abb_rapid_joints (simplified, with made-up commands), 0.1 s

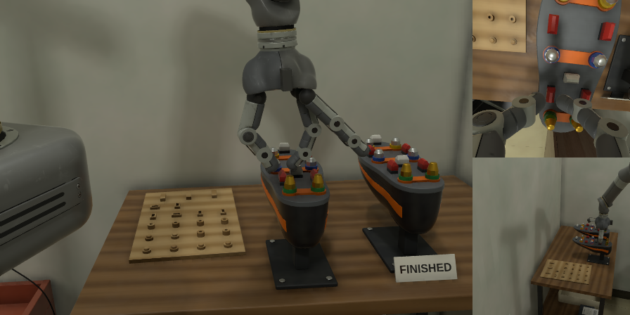R joints 0 30 -18 114 2 42 23, 537 -137 194, 2 -3 -100, 51 -86 4, 13, tips 0 -19 176, 30 123 158, 0 17 178, -30 124 158. Torso joints 791. Base. Camera -159 -379 427, 86 40 -30, 41 -91 -3
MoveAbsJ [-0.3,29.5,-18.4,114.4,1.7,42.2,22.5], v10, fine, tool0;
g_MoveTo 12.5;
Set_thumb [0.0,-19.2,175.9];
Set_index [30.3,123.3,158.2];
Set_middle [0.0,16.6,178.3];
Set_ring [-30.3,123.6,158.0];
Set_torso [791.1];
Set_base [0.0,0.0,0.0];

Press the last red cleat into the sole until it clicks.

MoveAbsJ [3.8,28.5,-13.9,114.7,-1.1,41.6,8.9], v200, fine, tool0;
g_MoveTo 3.8;
Set_thumb [0.0,-14.2,175.9];
Set_index [30.3,124.0,157.5];
Set_middle [0.0,11.2,178.3];
Set_ring [-30.3,124.7,157.1];
Set_base [-0.1,0.0,0.0];
